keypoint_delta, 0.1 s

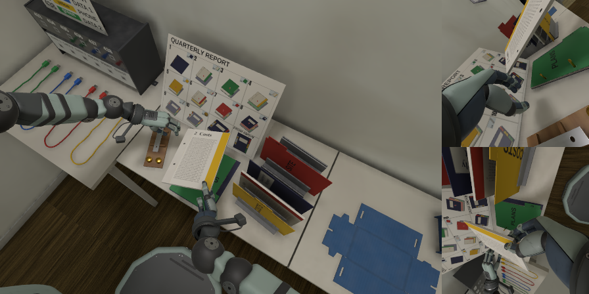R -56 655 183, -22 3 97, 8 100 -1, 1, tips 13 30 104, 21 44 105, 5 44 104, -8 36 46. L -187 744 397, 31 95 -1, -95 31 -1, 30, tips 12 -18 104, 20 -61 105, 5 -61 105, -9 -34 55. Base. Camera 841, -2 91 42, 100 2 0

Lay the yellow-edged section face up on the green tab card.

R472542492532483504531474506t503519492i497491496m499494497r500500500 L500500500496501499505498499t500500500i500500500m500500500r500500500 B500500500
